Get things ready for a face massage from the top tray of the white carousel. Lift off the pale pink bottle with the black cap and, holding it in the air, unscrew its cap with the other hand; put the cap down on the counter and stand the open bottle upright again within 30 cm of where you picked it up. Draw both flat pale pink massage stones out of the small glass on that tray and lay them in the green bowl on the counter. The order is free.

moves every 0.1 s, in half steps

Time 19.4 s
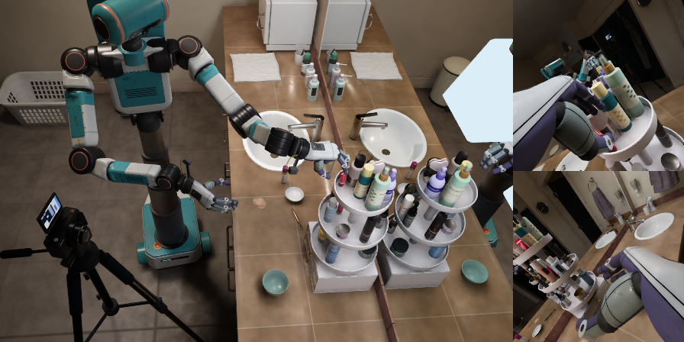C549 R492796478588531537537505407078t515501622i521594622m504594623r488595620l472594602e363790507 L576745464547588492412546489043t515481622i524423623m507423623r491468578l482467570e505758531

L516430533480528510500
L518436532485526513500
L524444530492526515500
L531456528501524516500
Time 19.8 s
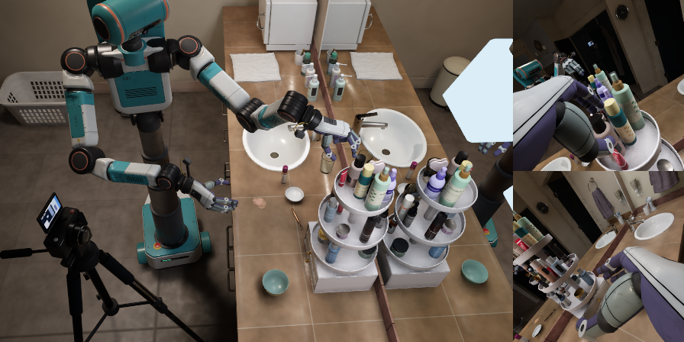C549 R492796478588531537537505407078t515501622i521594622m504594623r488595620l472594602e363790507 L580732470535590475407537504047t515484622i524422623m507421623r491468578l482467570e511756536

L536470529510522518500
L540480528514522519500
R499498502 L541486525516520518500
L538496516515518516500
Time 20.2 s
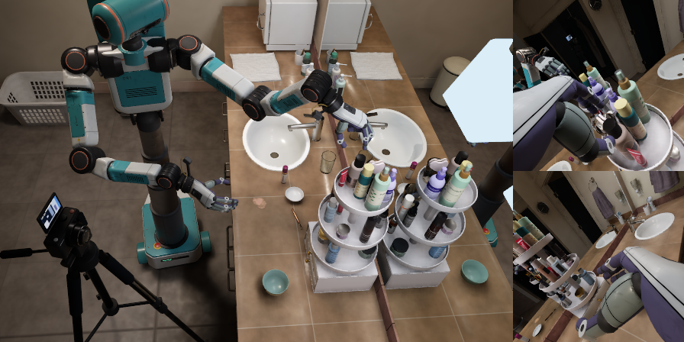C549 R492796479588531537537505407078t515501622i521594622m504594623r488595620l472594602e363790508 L589729477517597481405521522047t515484622i524422623m507421623r491468578l482467570e516744538

L533510505512514513500
L527520498509508508500
L522524496504504505500
L515524495501502502500
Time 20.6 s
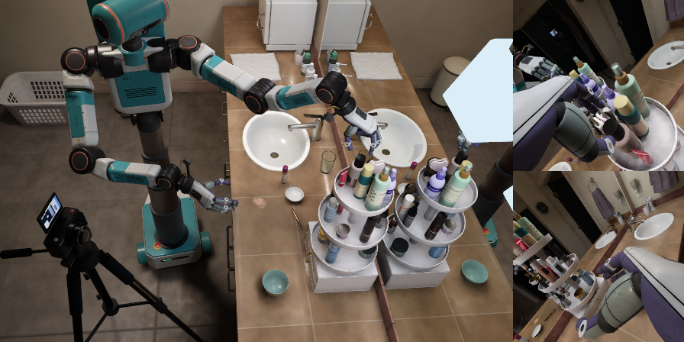C549 R492796478588531537537505407078t515501622i521594622m504594623r488595620l472594602e363790508 L594733476510598486405513529047t515484622i524422623m507421623r491468578l482467570e517736538

L510518497
L506512498
hold
hold
hold
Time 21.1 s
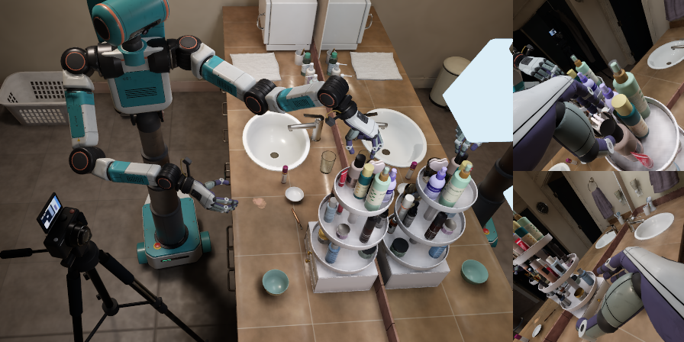C549 R492796479588531537537505407078t515501622i521594622m504594623r488595620l472594602e363790508 L595736475510598486405514529047t515484622i524422623m507421623r491468578l482467570e518737538

L499504502
L501512502
L501522502
L499528502
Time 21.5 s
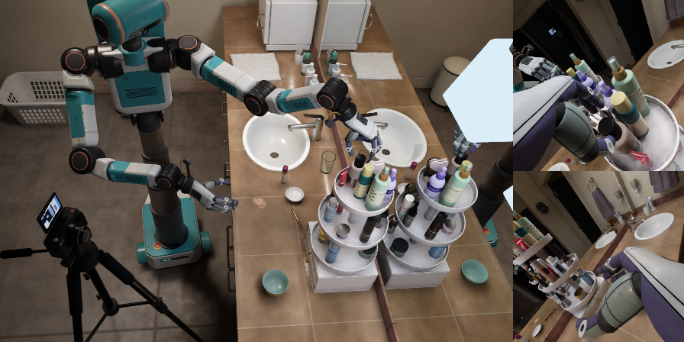C549 R492796479588531537537505407078t515501622i521594622m504594623r488595620l472594602e363790508 L595739475510598486405514529047t515484622i524422623m507421623r491468578l482467570e518739539

L499528502
L501524502
L501516502
L498508501
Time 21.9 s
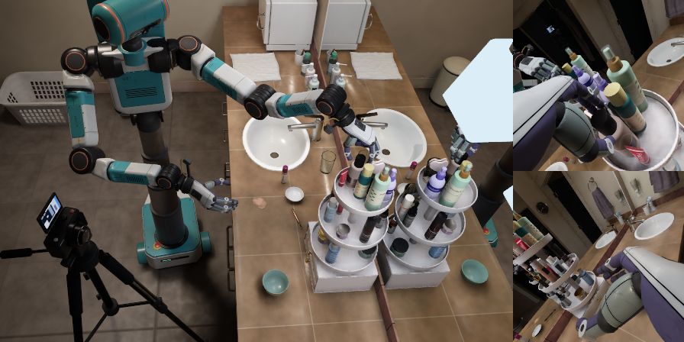C549 R492796479588531537537505407078t515501622i521594622m504594623r488595620l472594602e363790508 L595744476510598486405514529047t515484622i524422623m507421623r491468578l482467570e518744540

L498504501
hold
hold
Lt500499500i500502500m500502500
Lt500495500i500505500m500505500
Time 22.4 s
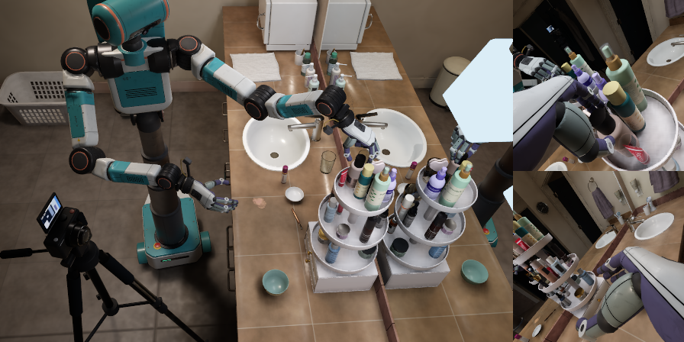C549 R492796479588531537537505407078t515501622i521594622m504594623r488595620l472594602e363790508 L595745476510598486405514529045t515483622i524423623m507423623r491468578l482467570e518744540

Li500505500
Li500505500m500505500
Lt500497500i500505500m500505500
Lt500497500i500505500m500505500
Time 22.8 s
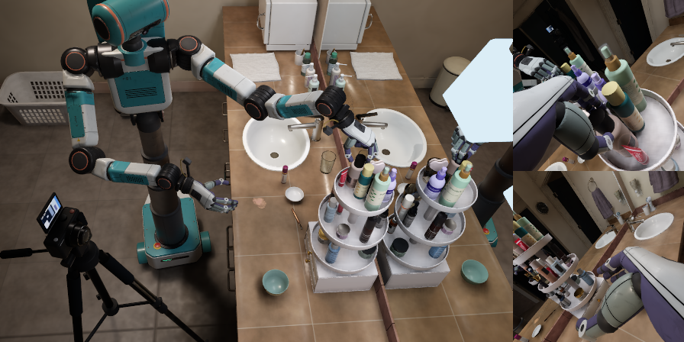C549 R492796479588531537537505407078t515501622i521594622m504594623r488595620l472594602e363790508 L595745475510598486405514529034t515478622i524430623m506429623r491468578l482467570e518744540

L499498502t500497500i500505500m500505500
R500500500 L501500502t500496500i499500500m499500500
Lt500496500i500499500m500499500
Lt500496500i500499500
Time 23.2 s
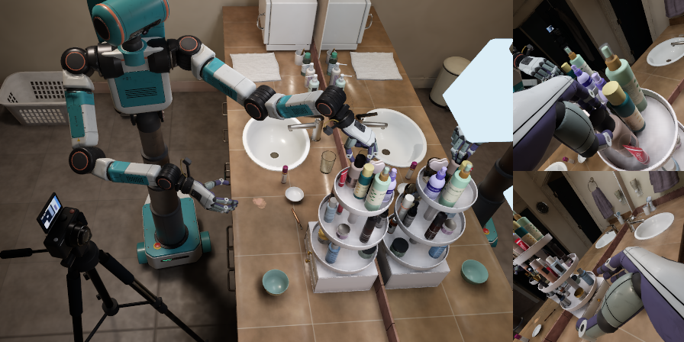C549 R492796478588531537537505407078t515501622i521594622m504594623r488595620l472594602e363790508 L595745476510598486405514529029t515474622i524430623m506430623r491468578l482467570e518745540

Lt500501500i500501500m500501500
Lt500494498i499505499m500504499r500501499l501500500
L500498500t501489497i499508499m500507498r500501496l501501496
Lt501492498i499506499m500505499l502501496
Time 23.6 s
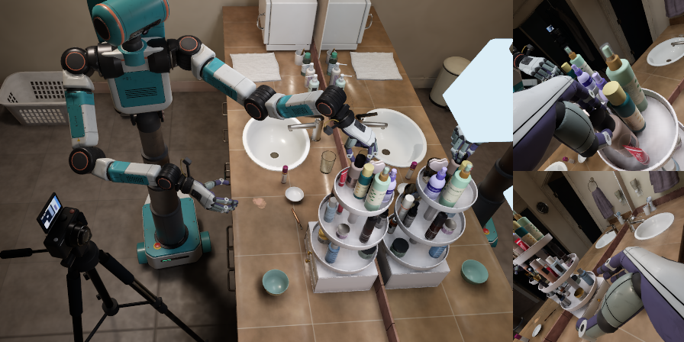C549 R492796478588531537537505407078t515501622i521594622m504594623r488595620l472594602e363790508 L595745476510598486405514529026t515473621i524432623m506432623r492469576l482468568e518744540

Lt501490497r500501496l502501496
R500498500 Lt501488496i499507498m500505498r500501496l501500496
Lt501486496m500506498r500501496l501501496
Lt501486496i499508499m500507498r500501496l501501496
Lr500501496l501500496
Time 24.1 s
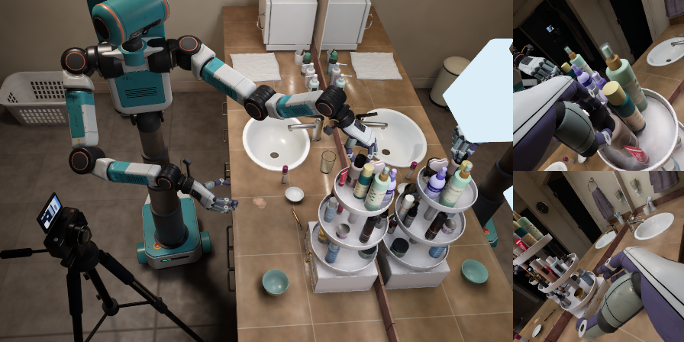C549 R492796478588531537537505407078t515501622i521594622m504594623r488595620l472594602e363790507 L595745476510598486405514529025t515473621i524432623m506433623r492470571l484469562e518744540

Lr500501496l500500497
Lt501485496r500501496l500500498
L498496501r500500496l500500498
L498492501
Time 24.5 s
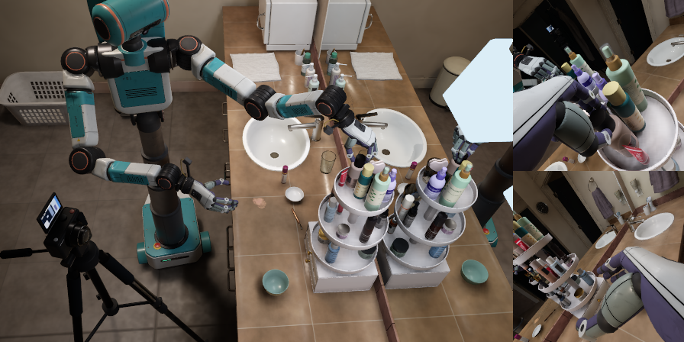C549 R492796478588531537537505407078t515501622i521594622m504594623r488595620l472594602e363790507 L595745475510598486405514529025t515473622i524432623m507433623r492471566l483469557e518744540

L498480501r500500497
L499466502t502484495i499509498m499507497r500500497
L499448502t503481494i499509498m499508497
L497428505t503479493i499510498m499509497
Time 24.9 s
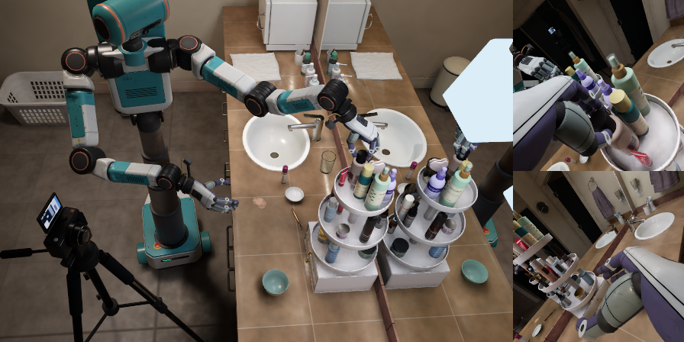C549 R492796479588531537537505407078t515501622i521594622m504594623r488595620l472594602e363790508 L596737476510598486405514529024t515473622i524433623m506433623r492471565l483469556e518739539

R497498503 L495420506
R498500499 L490422501500502500500
R498500499 L480432504500508500500m500510496
L466442512499514498500
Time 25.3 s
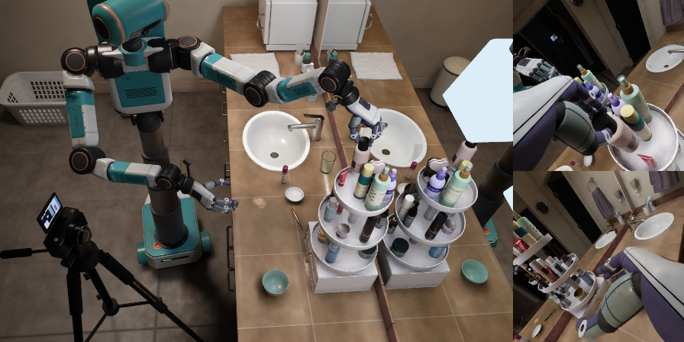C549 R492796478588531537537505407078t515501622i521594622m504594623r488595620l472594602e363790508 L593722476509599485407514533024t515472622i524433623m505433623r492471565l483469556e517727537

L452462521499522498500
L440478529500528500500
L433490533500534500500
L431502529500536500500
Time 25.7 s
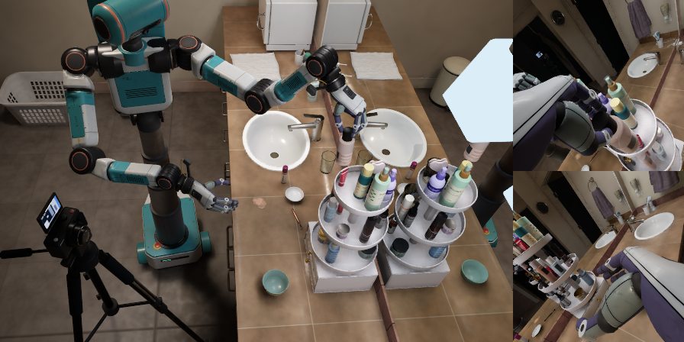C549 R492796478588531537537505407078t515501622i521594622m504594623r488595620l472594602e363790508 L579719481507598483417515553024t515472622i524433623m505433623r492471565l483469556e518736539

L437514521502538501500
L447522512502538501500
L455528503501538502500
L458534498501538502500
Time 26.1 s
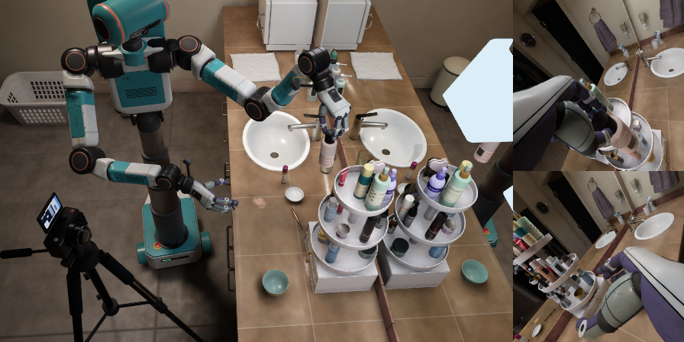C549 R492796478588531537537505407078t515501622i521594622m504594623r488595620l472594602e363790508 L568725483502599483435514575024t515472622i524433623m505433623r492471565l483469556e518747541

R498498501 L460534498502538501500
L461534497502538501500
L461534497501538502500
L461534497500538500500
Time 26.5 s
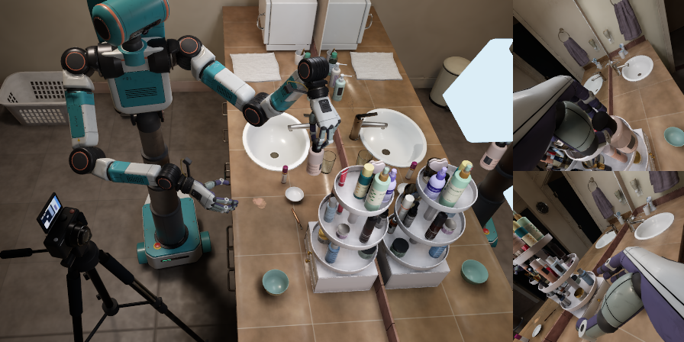C549 R492796478588531537537505407078t515501622i521594622m504594623r488595620l472594602e363790508 L559734482496599485460513591024t515472622i524433623m505433623r492471565l483469556e517754542

L461532497502538499500e501526516
L461532497502536499500t501481492e513522529
L462532499502536501500e515520535
L461534497501538502500e517514535
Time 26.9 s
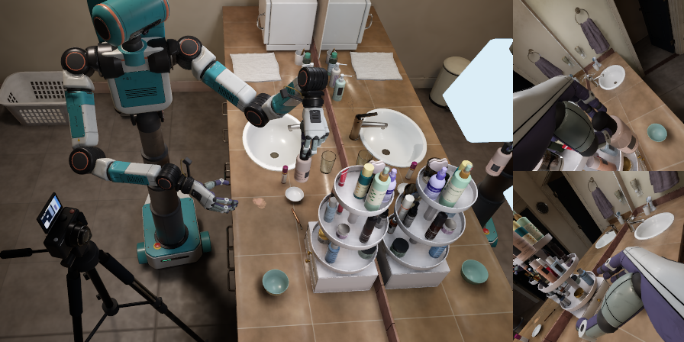C549 R492796478588531537537505407078t515501622i521594622m504594623r488595620l472594602e363790507 L551742481493599488487511599024t515472621i524433623m505433623r492471565l483469556e518760547

L463534496501538502500e517512537
L462534499501538502500e517510537
L461532501500538500500e517506535
L462530505500536500500e515504535
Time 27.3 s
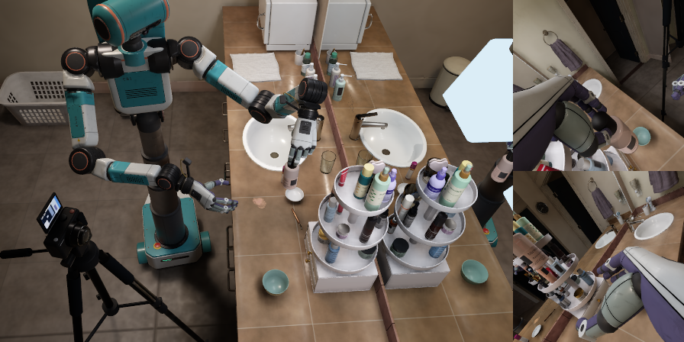C549 R492796478588531537537505407078t515501622i521594622m504594623r488595620l472594602e363791508 L542751480490599491517511598024t515472621i524433623m505433623r492471565l483469556e522762555

L462532507502536499500e514500533
L462532507502536499500e516496533
L462532507500538500500e513498529
L461532510500538500500e505504515
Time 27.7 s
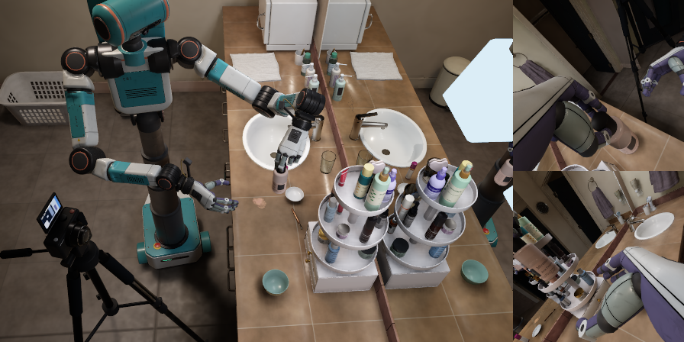C549 R492796478588531537537505407078t515501622i521594622m504594623r488595620l472594602e363790508 L534760482489599495544509589024t515472621i524433623m505433623r492471565l483469556e525762562

L461532508500536500500e500504508
L458532506500536500500e502500508
L460532506500538500500e498504501
L461532508502538499500e499500498
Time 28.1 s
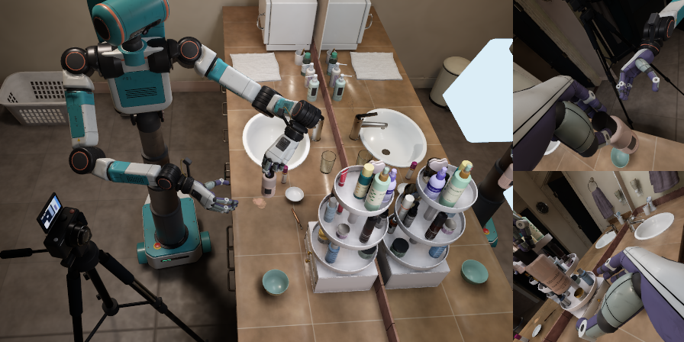C549 R492796478588531537537505407078t515501622i521594622m504594623r488595620l472594602e363790508 L525768483488599499568509573024t515472621i524433623m505433623r492471565l483469556e525763563

L459532508502538499500t501481493i498511497m501510496e499498498
L461530508500538500500e496502495
L461532508500536500500e498500494
L461532508501536498500e498498494
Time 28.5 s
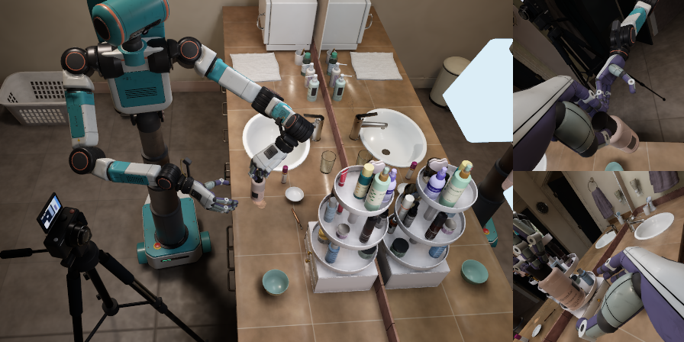C549 R492796478588531537537505407078t515501622i521594622m504594623r488595620l472594602e363790508 L516776484489599503586508550024t514472621i524434623m506433623r492471565l483469556e525764563

L465528509501534498500e500494494
L468522505500528500500e499496496
L476516505500522500500e498498492
L484510503500514500500t503481494i498510498e498496494
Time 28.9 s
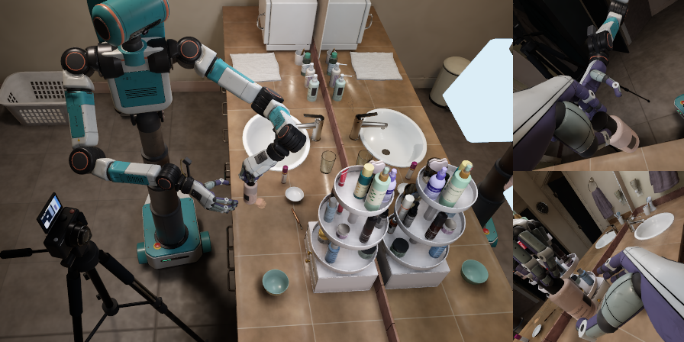C549 R492796478588531537537505407078t515501622i521594622m504594623r488595620l472594602e363790508 L510782486491599505595507532024t514472621i524434623m506433623r492471565l483469556e524763561

L490502503500508500500e501494498
hold
hold
hold
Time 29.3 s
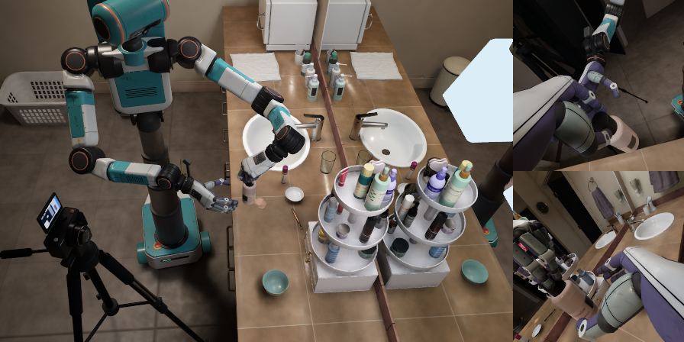C549 R492796478588531537537505407078t515501622i521594622m504594623r488595620l472594602e363790508 L509783486491599506595507530024t515472622i524434623m506433623r492471565l483469556e524762561

hold
hold
hold
R507502504
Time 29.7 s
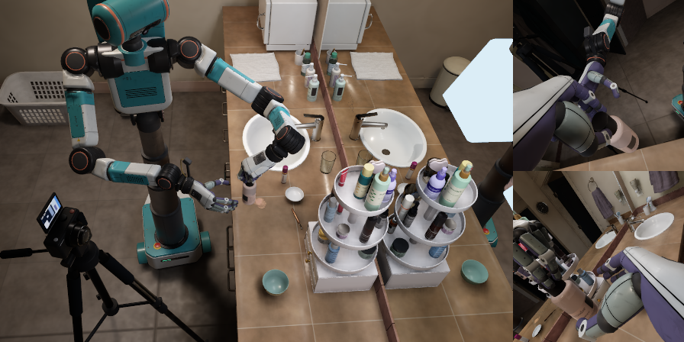C549 R492796478588531537537505407078t515501622i521594622m504594623r488595620l472594602e363790508 L509783486491599506595507530024t515472622i524434623m506433623r492471565l483469556e524762561

R517506507
R531514512
R543518516499500498500 L499494504
R549516517
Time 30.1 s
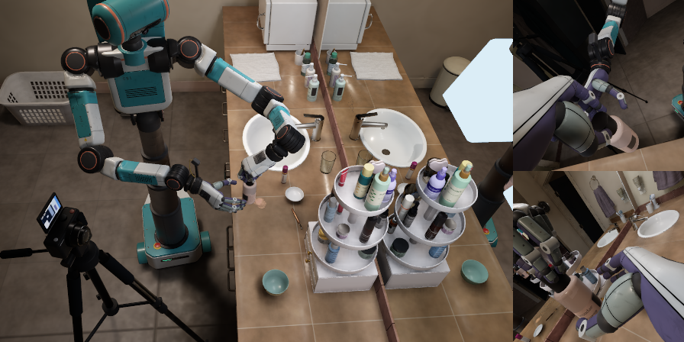C549 R500800481588530537538504407078t515501622i521594622m504594623r488595620l472594602e370791510 L510783486491599506595507530024t515472622i524434623m506433623r492471565l483469556e524762562

R546514513t500502500i500498500m500498500r500499500l500499501 L497496497501500502500t503480493
R537510512t500505500i500495501m500495500r500496500l500496502
R529504514t500508500i500497501m500498500r500495500
R521498513t499500500i500498501r500500499l500499500e519492501
